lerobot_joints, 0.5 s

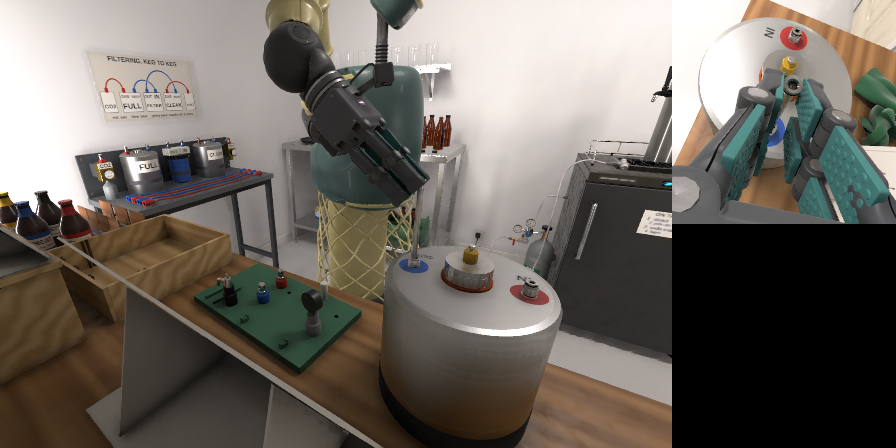R joints 154 12 -15 109 68 -40 63, 786 -310 1114, 53 50 -68, 70 -72 1, 12. Torso joints 608. Camera 1137 -520 1219, -88 28 -38, 31 95 -1
{"j1.pos": 154.5, "j2.pos": 11.6, "j3.pos": -14.7, "j4.pos": 109.4, "j5.pos": 68.1, "j6.pos": -40.0, "j7.pos": 62.9, "grip.pos": 11, "t1.pos": 607.9}

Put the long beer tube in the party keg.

{"j1.pos": 150.0, "j2.pos": -1.7, "j3.pos": -20.8, "j4.pos": 104.8, "j5.pos": 57.0, "j6.pos": -46.0, "j7.pos": 78.8, "grip.pos": 0, "t1.pos": 607.9}
